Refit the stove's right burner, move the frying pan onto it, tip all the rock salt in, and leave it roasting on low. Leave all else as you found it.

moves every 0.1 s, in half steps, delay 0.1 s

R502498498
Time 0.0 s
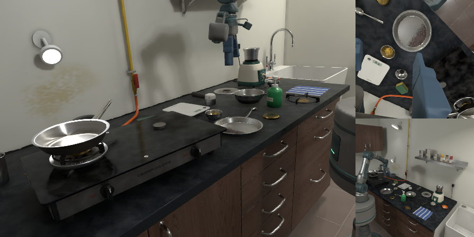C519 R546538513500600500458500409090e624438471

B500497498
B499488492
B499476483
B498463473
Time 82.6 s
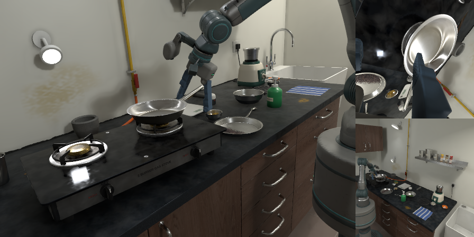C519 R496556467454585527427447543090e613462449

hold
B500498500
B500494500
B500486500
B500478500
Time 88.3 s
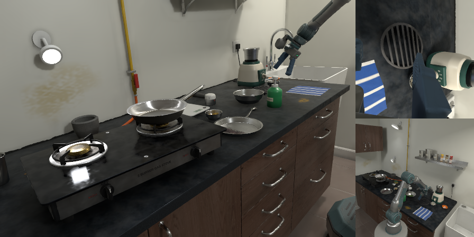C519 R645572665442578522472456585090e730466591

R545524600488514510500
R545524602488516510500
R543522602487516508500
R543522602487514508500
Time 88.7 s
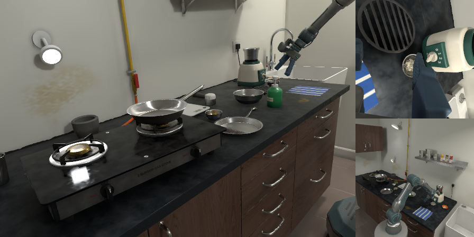C519 R655579689438576520486464592090e731475609

R543520602489514508500
R545518602488516510500
R545516602488516510500
R545514602487514508500
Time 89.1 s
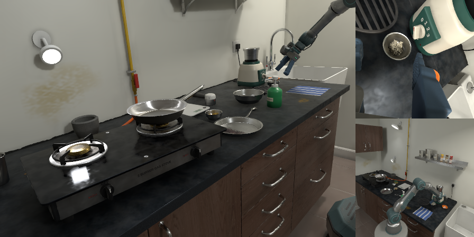C519 R663583710435574519497473596090e734486624

R543514604487514508500
R543510604487514508500
R543508602489514508500
R542504597489514508500
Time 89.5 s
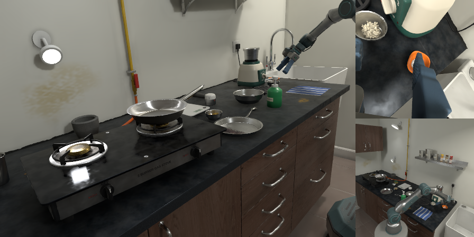C519 R671586729433573517506482598090e736497635

R539504587489514508500
R530502567491510507500
R519500545495506505500
R509496522500504502500
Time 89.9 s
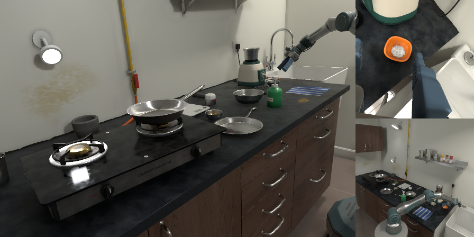C519 R679587747431571516514491599090e740513647

hold
hold
hold
hold
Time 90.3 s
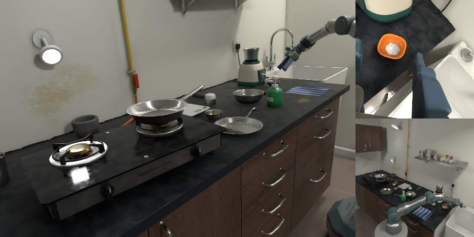C519 R680587750431570517516492598090e741516648

hold
hold
R497496493
hold
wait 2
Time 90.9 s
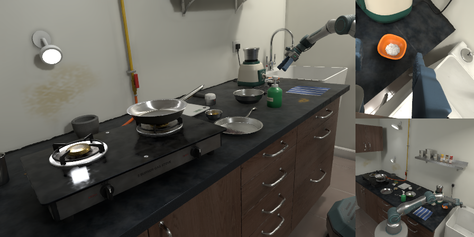C519 R680587750431570517516491598090e741516648

R489504490
R478516486
R462532484500502500500
R457544487
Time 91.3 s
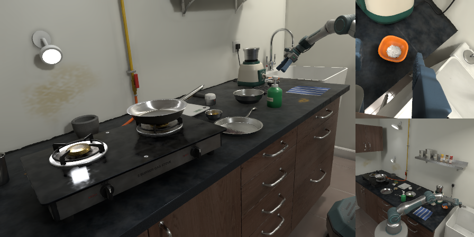C519 R676591748431570518517491598090e739516648

R459548492
R466544499
R476534500
R480526499
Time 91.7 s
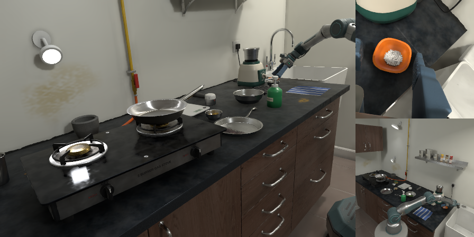C519 R668600748431570518517492598090e735522649

R482518497
R486516496
R492510497
R498502498
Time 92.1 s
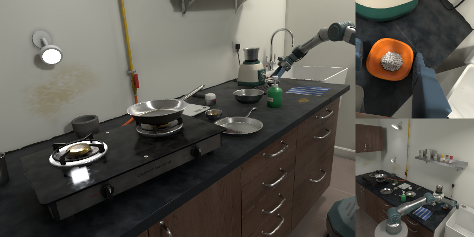C519 R666604748431570518517492598090e733524650

hold
R501496496500500500480
hold
hold
hold
